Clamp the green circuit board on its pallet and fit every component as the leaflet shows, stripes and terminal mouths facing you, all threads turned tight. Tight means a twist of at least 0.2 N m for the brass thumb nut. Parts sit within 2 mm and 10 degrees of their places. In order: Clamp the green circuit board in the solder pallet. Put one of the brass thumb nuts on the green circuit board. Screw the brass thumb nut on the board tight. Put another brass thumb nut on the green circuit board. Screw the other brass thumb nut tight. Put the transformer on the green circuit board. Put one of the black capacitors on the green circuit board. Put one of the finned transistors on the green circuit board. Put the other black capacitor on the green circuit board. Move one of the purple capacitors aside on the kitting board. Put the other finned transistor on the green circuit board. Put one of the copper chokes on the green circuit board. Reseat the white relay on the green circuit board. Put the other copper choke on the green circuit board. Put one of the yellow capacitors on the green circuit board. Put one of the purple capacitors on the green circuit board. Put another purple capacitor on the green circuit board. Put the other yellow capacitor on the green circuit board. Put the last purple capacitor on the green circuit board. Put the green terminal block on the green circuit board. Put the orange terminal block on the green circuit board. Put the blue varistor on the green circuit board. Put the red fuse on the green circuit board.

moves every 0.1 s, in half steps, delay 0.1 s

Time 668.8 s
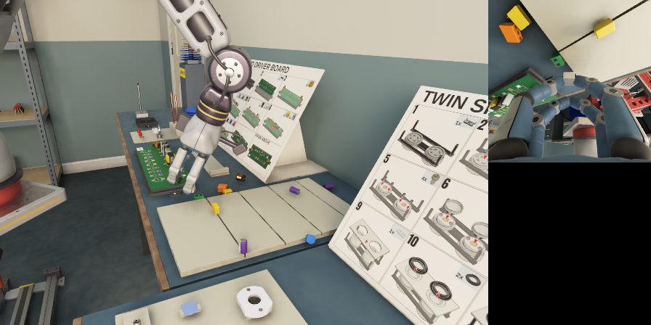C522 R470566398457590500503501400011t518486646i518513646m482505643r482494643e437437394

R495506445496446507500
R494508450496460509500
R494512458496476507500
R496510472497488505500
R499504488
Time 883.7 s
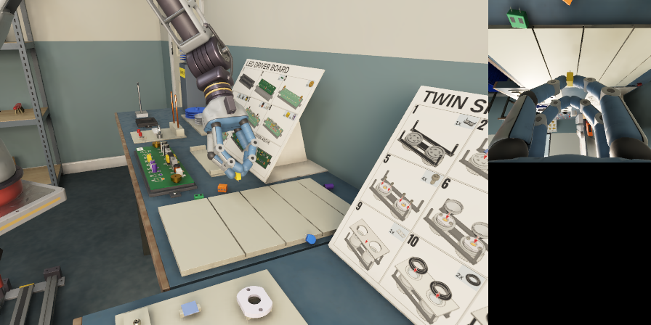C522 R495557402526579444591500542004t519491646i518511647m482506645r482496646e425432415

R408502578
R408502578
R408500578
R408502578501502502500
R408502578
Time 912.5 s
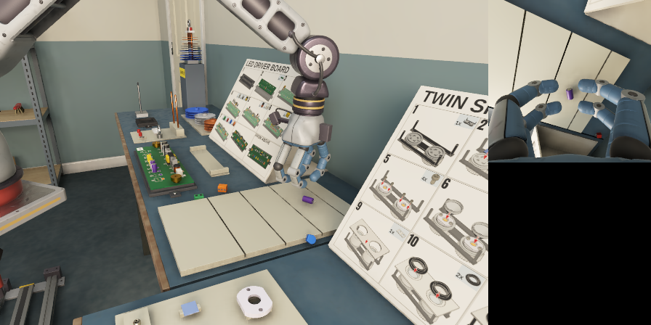C522 R532568403497600501563501577024t519478630i518519630m482519630r482481630e455454396

R500522500499488498500t500501501i500502501m500501501r500498501
R500518500
Rm500501500r500499500
hold
hold
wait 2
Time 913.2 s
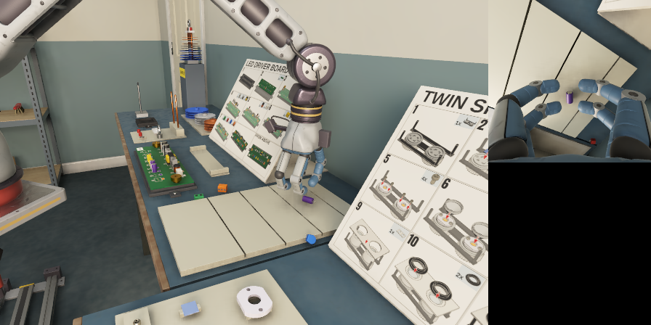C522 R532571403498600501559500581025t519479631i518520630m482520630r482480630e455455396

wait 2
R498504501
R498510501
R498512501
R498512501
R499512498
R500512500
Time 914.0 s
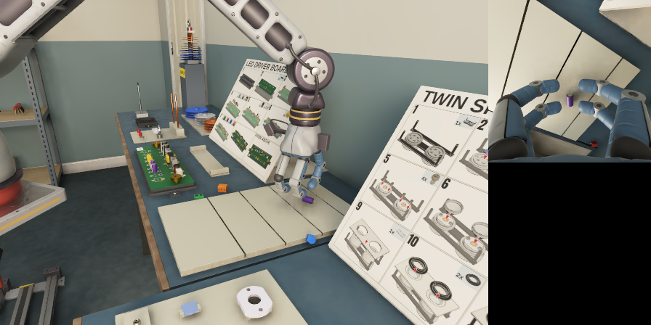C522 R532574403498600501559500581025t519479631i518520630m482520630r482480630e456456396

R500512500
R500512500
R500512500
R500512500
R500510500
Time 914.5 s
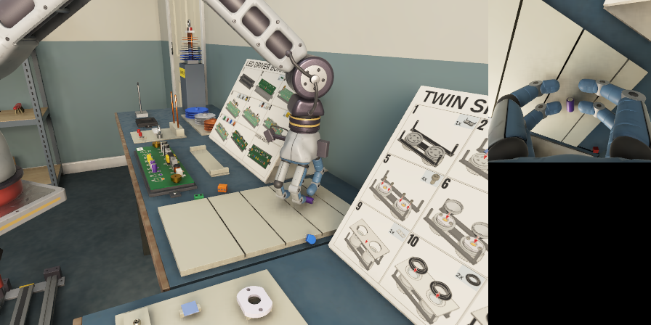C522 R532577403498600501559500581025t519479631i518520630m482520630r482480630e457458396

R500508500
R500506500
R500506500
hold
R500504500
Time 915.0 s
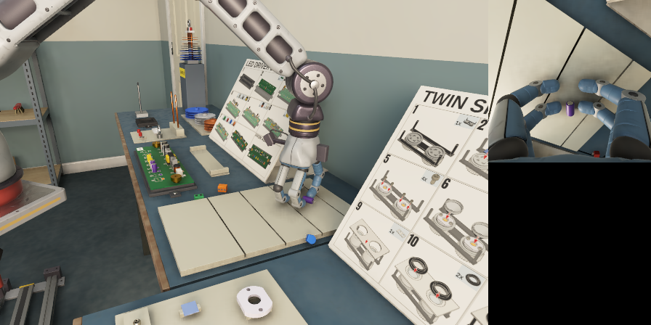C522 R532579403498600501559500581025t519479631i518520630m482520630r482480630e458459396

hold
R500500500
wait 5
Rt500501500i500499500m500499500r500501500
Rt500505500i500496500m500496500r500504500
Ri500495500
Rt500504500i500495500m500496500r500504500
Rt500503500i500495500m500495500r500504500
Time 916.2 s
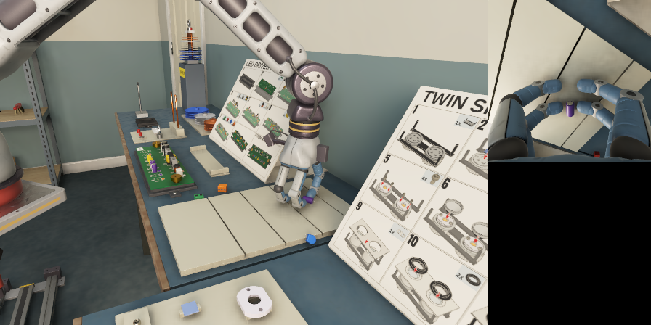C522 R532579403498600501559500581017t519484631i518517630m482517630r482483630e458459396

Ri500495500r500504500
Rt500503500i500495500m500496500r500504500
Rt500503500i500495500m500495500r500504500
Rt500504500i500495500m500501500r500499500
Rt500504500i500495500m500501500r500499500
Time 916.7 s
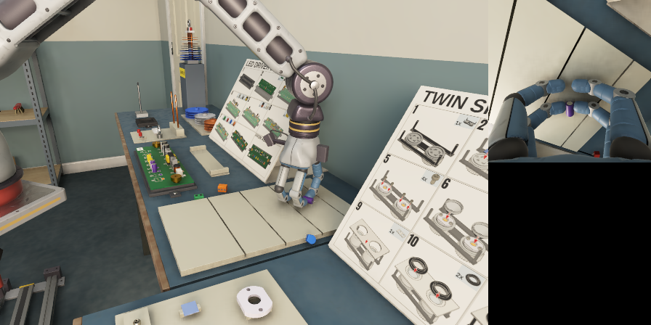C522 R532579403498600501559500581005t519488631i518509631m482513631r482487631e458459396

Rt500504500i500495500
Rt500504500
Rt500504500
Rt500500499i500498498m500498499r500502499
Rt500502497i500494496m500494497r500506497
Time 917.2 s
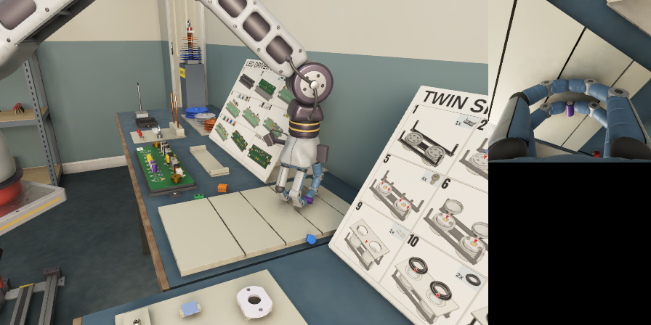C522 R532579403498600501559500581000t519492631i518505631m482513630r482486630e458459396

Rt500505495i500490493m500490495r500510495
Ri500490494m500490495r500510495
R500498500
hold
hold
hold
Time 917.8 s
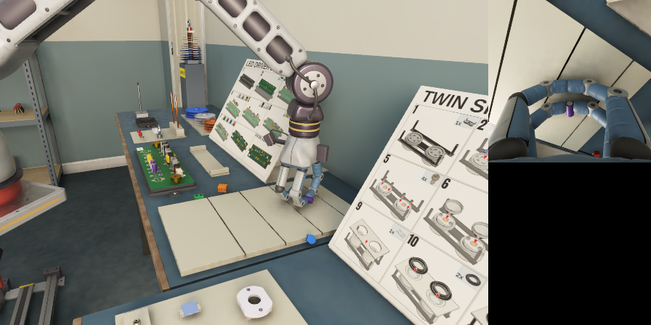C522 R532579403498600501559500581000t519493630i518504629m482512630r482488629e458459396

R498476499502502501500
R492456494507506502500t500501499i500497498m500497498r500503498
R481452483523520508500t500499500i500499500m500499500r500501500
R470466475542534515500i500500499
R467478472555540518500m500498499
R467488472561542518500i500499499r500502499
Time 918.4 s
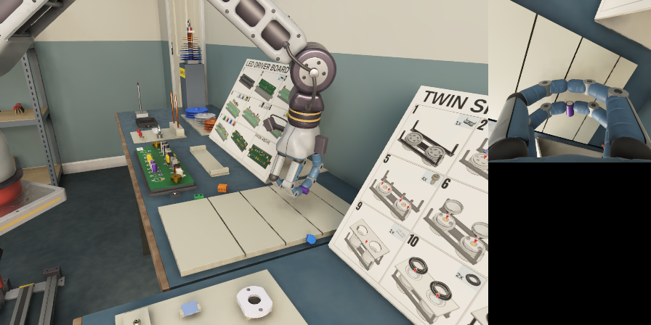C522 R527570400493597523573490568000t519491630i518505630m482513630r482487630e454454385

R469494471563544517500
R473494472563544515500
R476494474563544511500
R476494474563546509500t500501499i500498499
R476496474560548508500
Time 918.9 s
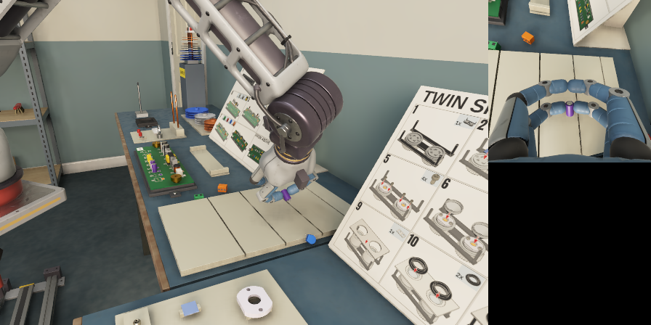C522 R520567394501569573594475522000t519491630i518505630m482513630r482487630e454458365

R478496473560548506500
R478498473557550504500t500502500i500497499
R476498474555554503500
R474500474551558502500
R473500472546562501500
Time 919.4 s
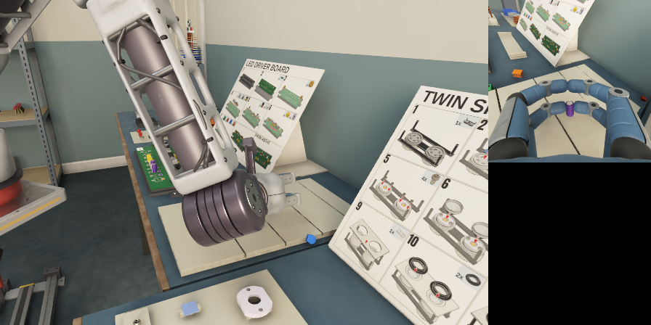C522 R515564388539526589592483465000t519492630i518504630m482513630r482487630e452464349

R471500471540564503500
R467502472534566503500
R465502472523566502500
R465504472513562502500
R465506472505554505500
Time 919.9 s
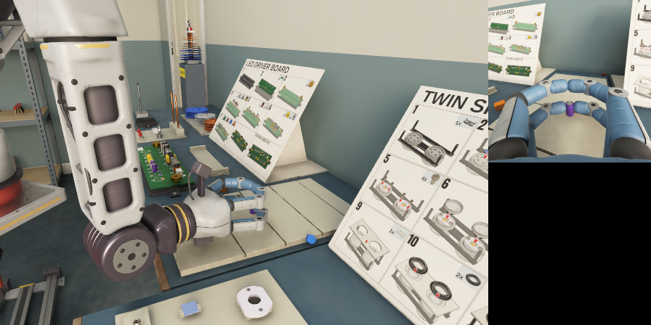C522 R508564379583504556556502417000t519492630i518504630m482513630r482487630e452467346

R468510474499544504500
R471510477497532505500t500501499i500498499
R476510482497520503500
R487504489
R495502497500502500500
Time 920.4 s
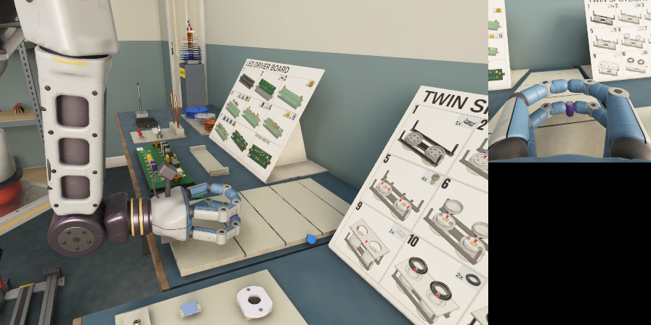C522 R500566372596508528528503404000t519491630i518504630m482513630r482487630e453468347

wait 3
Rt500502499
hold
hold
R500502500
R500508500498500501500t500501499
R501512502
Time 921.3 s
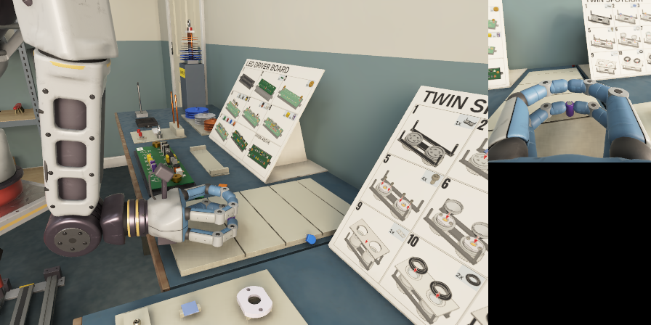C522 R500567372596508528528502404000t519492630i518504630m482513630r482487630e454468347

R502510501
R502506501
R502504499
R500504500t500502499
R500504500
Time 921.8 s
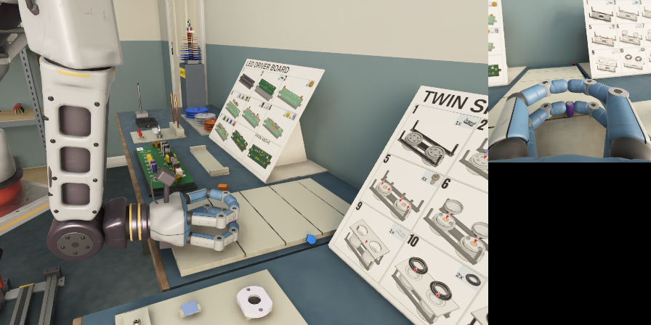C522 R501569372596508528528502404000t519491630i518504630m482513630r482487630e455470347

hold
R500502500
hold
Rt500501499
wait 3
R500502500
hold
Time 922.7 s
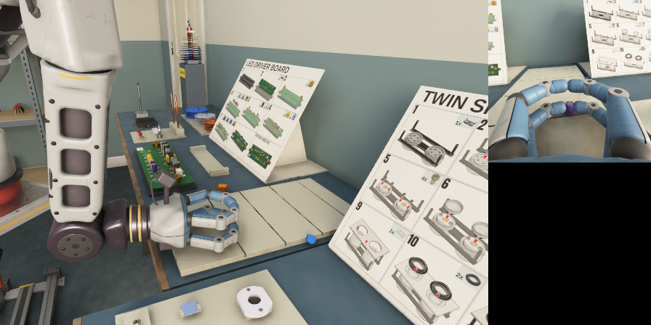C522 R501569372596508528528502404000t519491630i518504630m482513630r482487630e455471347

R500502500
R500502500
hold
hold
hold
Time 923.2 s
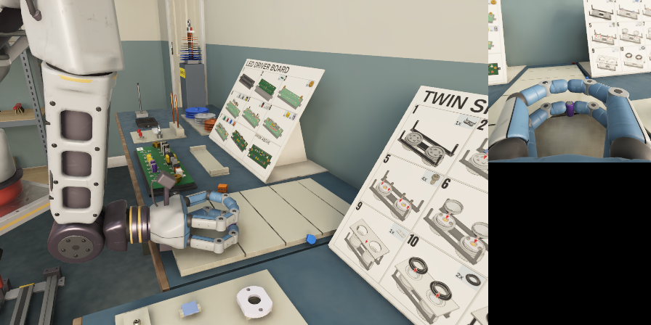C522 R501570372596508528528502404000t519491630i518504630m482513630r482487630e455471347

hold
Rt500498500i500503500m500500499r500500499
Rt500493501i500510500m500504500r500496500
Rt500491501i500513501m500506501r500495501
Ri500511501r500495501
hold
Rm500501500r500499500
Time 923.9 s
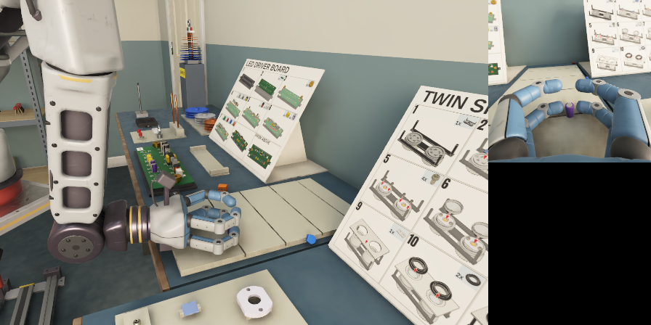C522 R501570372596508528528502404018t519482631i518517631m482518631r482482631e455471347

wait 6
R500498500
R500482500
R500462500
R498448501
R496448501
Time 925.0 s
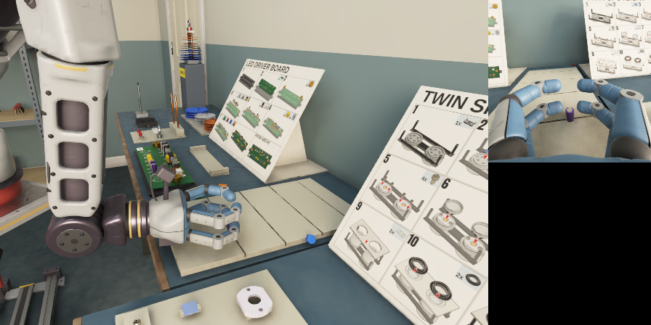C522 R501565372596508528527502404021t519482631i518518631m482518631r482481631e452464349

R495470504
R493496506
hold
hold
hold
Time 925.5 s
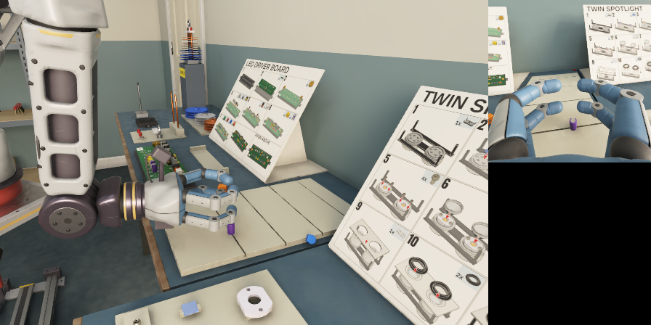C522 R499560373596509528527502404021t519482631i518518631m482518631r482481631e450461350

Rt500498502i500502502m500502502r500498502
Rt500487511i500514511m500514511r500487511
Rt500467517i500534517m500534517r500466517
Rt500456513i500543514m500543514r500457514
Rt500464505i500536505m500537505r500463505
Rt500476498i500524498m500525498r500475498
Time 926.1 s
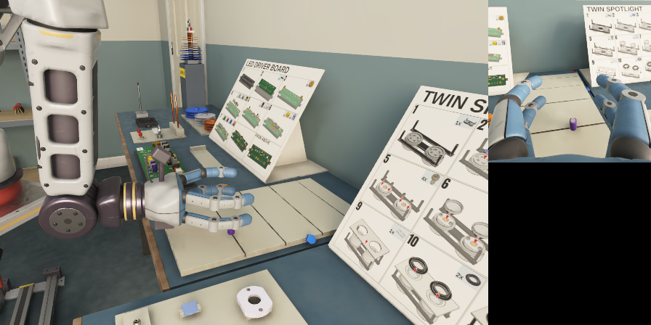C522 R499560373596508528528502404108t519437649i518562649m482562649r482438649e450461350

Rm500512498
hold
Rr500498500
hold
R498490501t500508500i500496500m500497500r500505500
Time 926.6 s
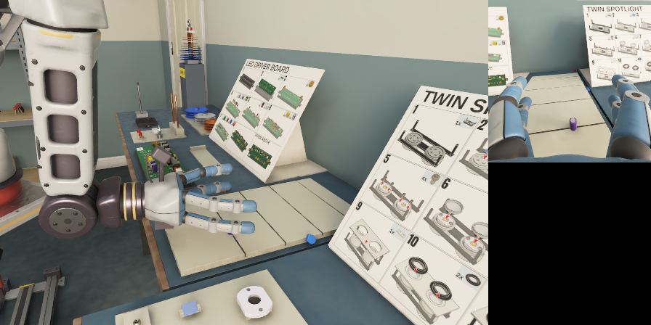C522 R499560373596508528528502404126t519426646i518573646m482574647r482425647e450461350

R498470501502500499500t500512500i500492500m500493500r500508500
R498460499516496504500t500512500i500490500m500491500r500510500
R496468501539488512500t500509500i500490500m500490500r500510500
R494478502557480519500t500506500i500490500m500490500r500510500
R492482500565476523500t500504500i500490500m500489500r500511500
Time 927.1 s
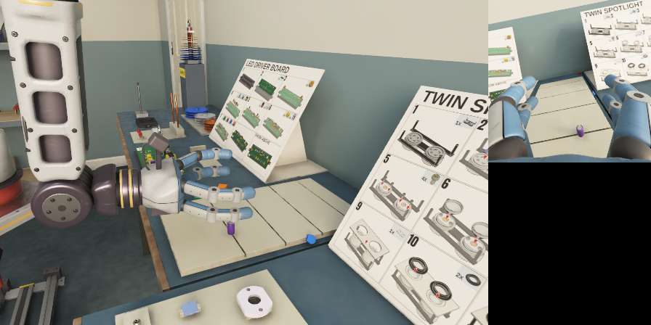C522 R498552374593508537533528410101t519442647i518559647m482560647r482440647e443453349

R489486497565476529500t500504500i500489500m500489500r500511500
R486488494562474536500t500505500i500489500m500489500r500511500
R487494491558474542500t500507500i500488500m500490500r500511500
R490498493552472545500t500508500i500488500m500489500r500511500
R492500494545472550500t500508500i500488500m500489500r500511500
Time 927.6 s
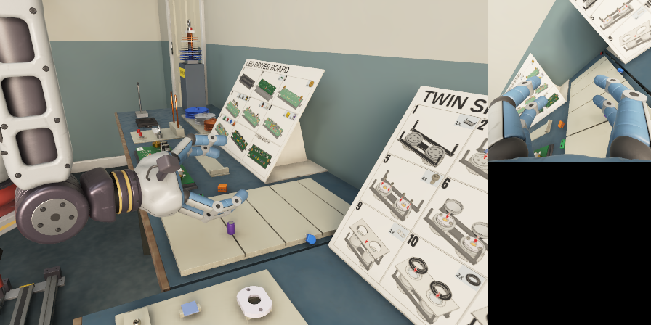C522 R495550373580509559532576444078t519450647i518544647m482546647r482455647e436450343

R493500491538472552500t500508500i500489500m500489500r500512500
R495500491528472554500t500508500i500489500m500489500r500512500
R498500492521474559500t500508500i500489500m500489500r500512500
R500500494511478561500t500509500i500488500m500488500r500512500
R503498495503480563500t500510500i500495500m500493500r500506500
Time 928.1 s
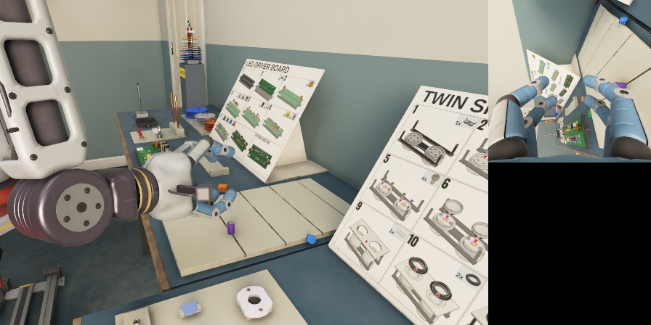C522 R493550372552527581493596473045t519464647i518525647m482527647r482474647e431446343

R505498496496484566500t500511500i500495500m500494500r500505500
R506498498488488566500t500511500m500495500
R507498502481494564500t500501499i500497499m500496499r500504499
R509500504476500563500t500504498i500491497m500490497r500509497
R510502506469504561500t500503500i500499500m500499500r500501500
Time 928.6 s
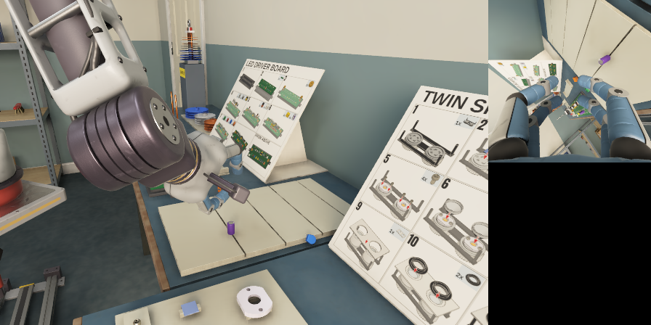C522 R494551371519558579445573460027t519475646i518518646m482519646r482482646e431441353

R510504507464508558500t500503501
R509506510461514555500t500502501r500496501
R509510510458520549500t500502499i500497499m500497499r500503499
R509512510456522542500t500502500i500501500m500501500r500499500
R509514510458522535500
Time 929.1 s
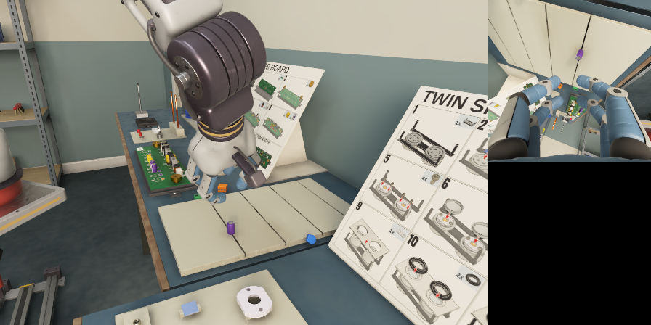C522 R495554373493586551415522452022t519480646i518517646m482518646r482482646e433437366

R507522510466520526500
R504530507474516518500
R503536503484510511500
R501538502
R500530500
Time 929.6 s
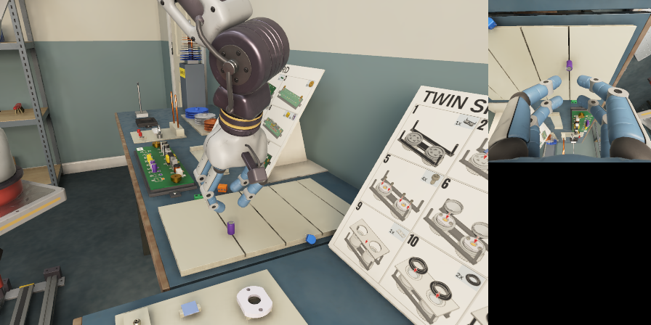C522 R496562374485593534408500460023t519480647i518519646m482520647r482480646e438440371

R500514500500500500500
hold
hold
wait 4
R499504502500504500500
R500508506500508500500
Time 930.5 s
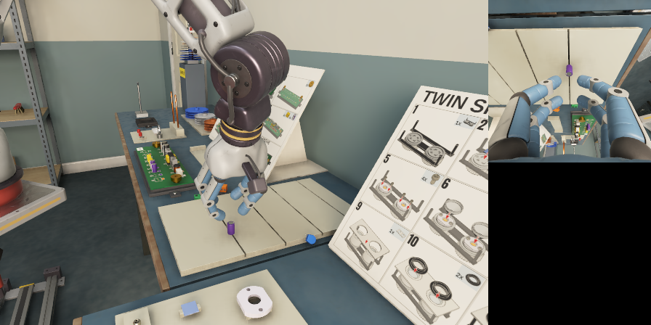C522 R496564374485593534408500461023t519480647i518520646m482520647r482480646e439441371

R500512508500508500500
R500516506500508500500
R499520504
R501520502
R500518500
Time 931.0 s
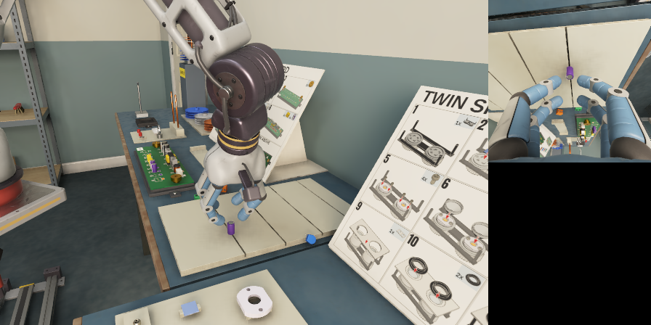C522 R496569375487593535406500466023t519480647i518520646m482520647r482480646e441442370

R500512500
R500508500
R500506500
hold
hold
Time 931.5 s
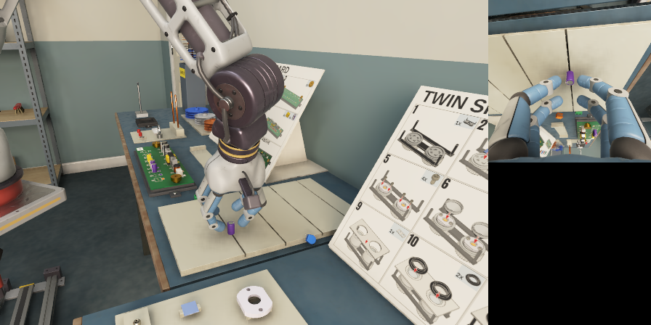C522 R496571375487593535406500466023t519480647i518520646m482520647r482480646e442443370

hold
Rt500503500i500497500m500496500r500503500
Rt500505500i500496500m500495500r500505500
Ri500496500m500495500
Rt500505500i500496500m500495500r500505500
Rt500505500i500496500m500495500r500505500
Rt500505500i500496500m500495500r500505500
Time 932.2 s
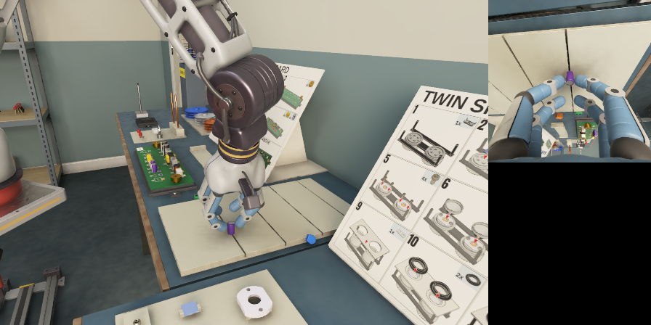C522 R496571375487593535406500466011t519487647i518515646m482513647r482487647e442443370

Rt499500500i500501500m500495500r500505500
Rt500499500m500495500r500505500
Rm500494500r500505500
Rt500501500i500499500m500498500r500503500
Rt500507497i500491497m500492496r500507496
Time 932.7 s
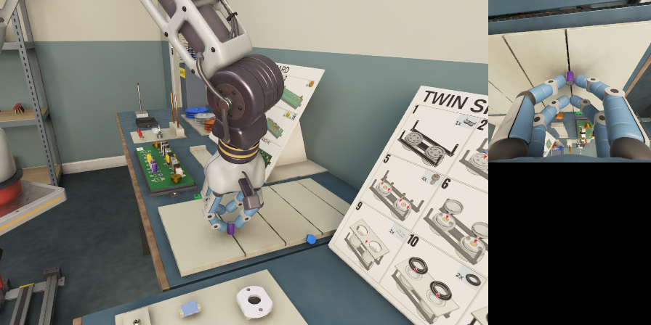C522 R496571375487593535406500466012t519487647i518515647m482507647r482493647e442443370

Rt500513495i500482493m500484491r500515492
Rt500516493i500478490m500479488r500520489
hold
R498486501
R497464503499498498500
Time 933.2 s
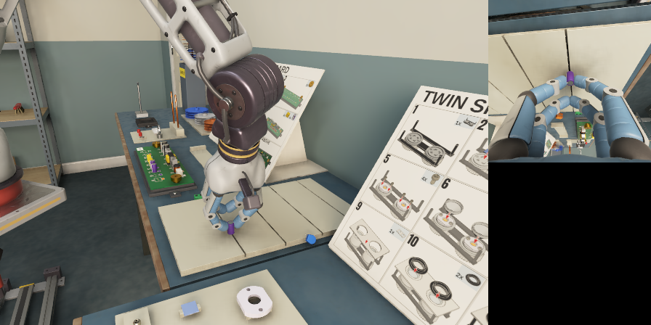C522 R496570375487593535406500466007t519490646i518513646m482505646r482494646e441443370

R484452517495484495500
R465456539490460493500
R451470554489438491500
R446488557488428493500
R448500552488426495500
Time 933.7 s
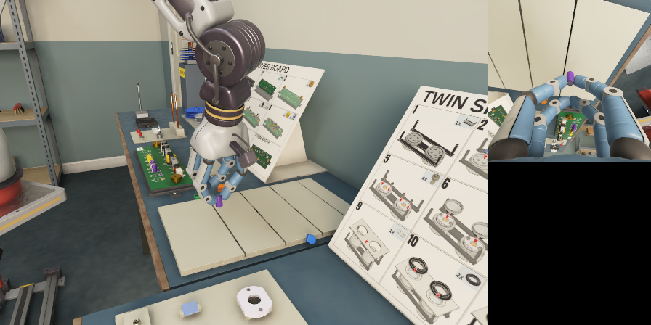C522 R486561385482596522427502432007t519490646i518513646m482505646r482494646e432433381

R454502549488424495500
R456500544491424496500
R458500541491424498500
R460502536491424498500
R462502536491424498500
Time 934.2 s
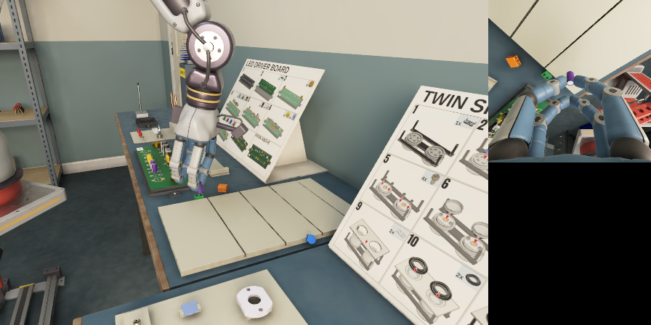C522 R474561395479598498489496401007t519490646i518513646m482505646r482494646e426429393

R466500535494424500500
R468498534494424502500
R470500533494426502500
R470500533492426502500
R471500535493424504500
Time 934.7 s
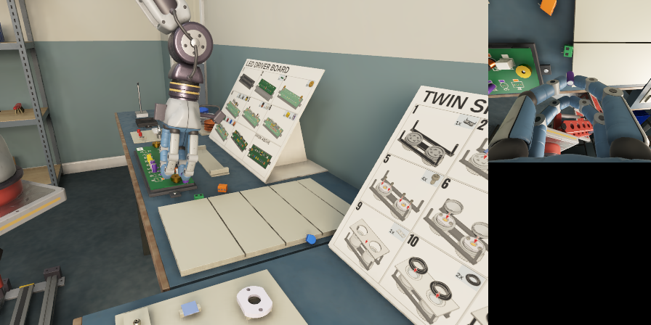C522 R466561403486597479555490417007t519490646i518513646m482505646r482494646e419426402

R471500535493424506500
R471498537493424506500
R472498539493424506500
R470500542493426506500
R471500544493426506500
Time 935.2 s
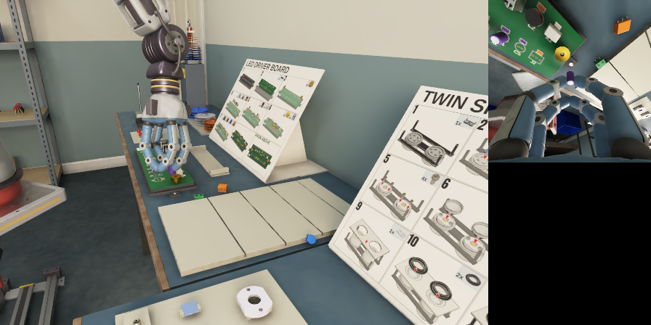C522 R459561413500595468596491474007t519490646i518513646m482505646r482494646e411423409

R471500546493428506500
R471500546493434506500
R473504543493442506500
R474510541493452506500
R482518530493466506500
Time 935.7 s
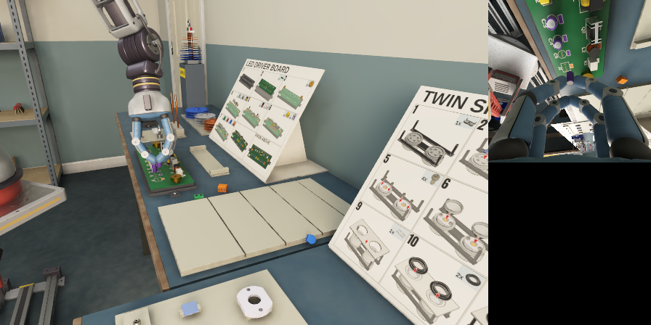C522 R451562424515593466595496531007t519490646i518513646m482505646r482494646e404422416

R488528518495480505500
R494526508497492505500
hold
R501502502
hold
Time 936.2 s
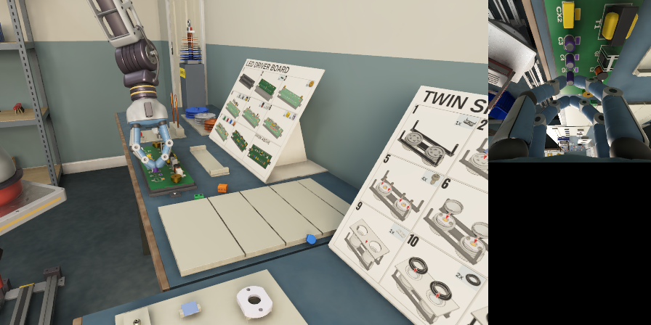C522 R450566427515593465592500539007t519490646i518513646m482505646r482494646e407424420

hold
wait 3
R502502499500496500500
R502506499500488500500
R500506500500486500500
R500506500
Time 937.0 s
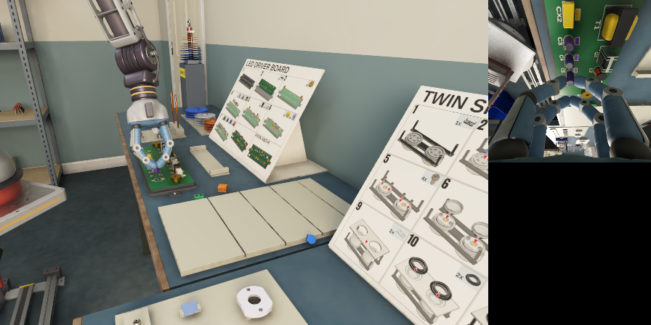C522 R450567427516593466590500544007t519490646i518513646m482505646r482494646e407425420

R500506500
R500506500
R500504500
R500506500
R500506500
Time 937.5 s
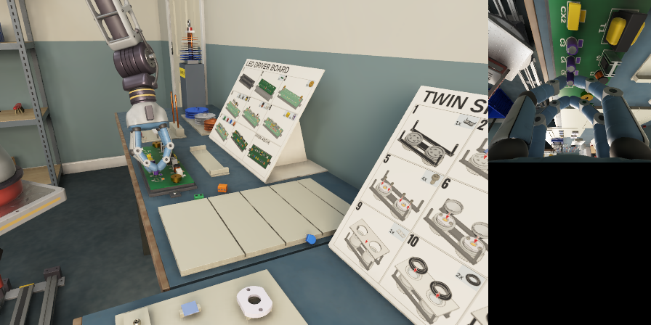C522 R450568427517593466589500546007t519490646i518513646m482505646r482494646e408425421

R500506500
R500504500
R500500500
hold
hold
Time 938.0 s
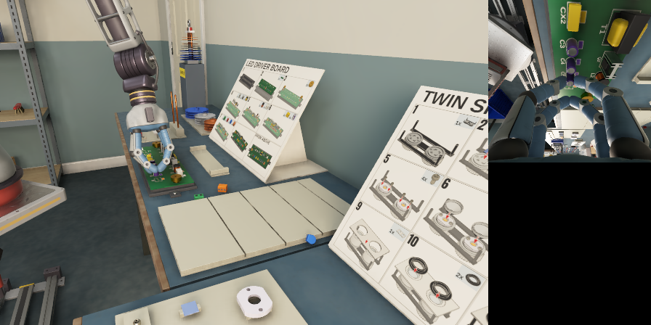C522 R450569427517593467589500546007t518490646i518513646m482505646r482494646e408425421

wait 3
Rt500511495i500482492m500484492r500515492
Rt500504498i500493497m500494497r500506497
Rt500499500i500501500m500501500r500499500
hold
hold
Rt500499500i500501500m500500499r500499500
Rt500497500i500502500m500502500r500498500
Rt500493500i500507500m500508500r500492500
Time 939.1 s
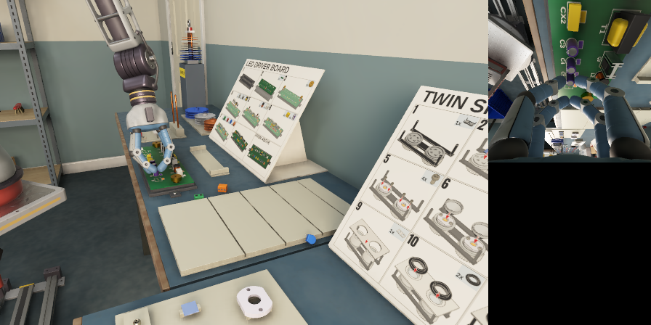C522 R450569427517593466589500546013t518487646i518516646m482507646r482491646e408425421

Rt500491500i500509500m500514501r500488500
Rt500491500i500510500m500515500r500486500
Ri500506500m500510500
Ri500502500
Ri500499500
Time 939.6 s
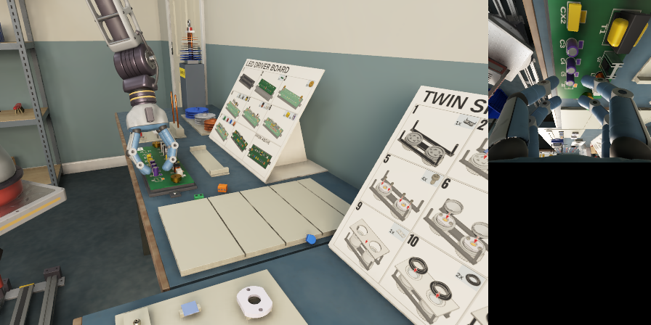C522 R450569427517593466589500546034t518476646i518526646m482523646r482477646e408425421

Ri500498500
R500498500m500501500
R503482497
R510466491
R534468472
R557482453502500501500
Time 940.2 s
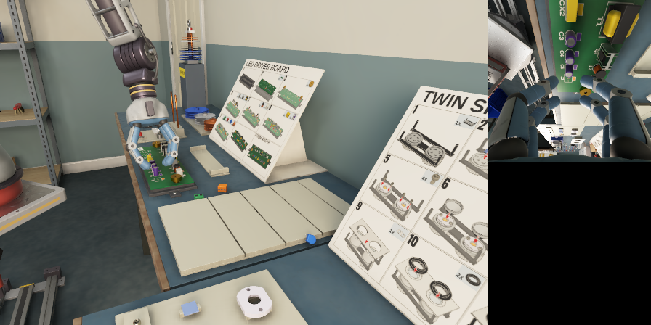C522 R453564424517593467589500546032t518476646i518524646m482524646r482476646e406423417

R574492437
R578496432502502501500
R576500437
R567500443502500499500
R555508453
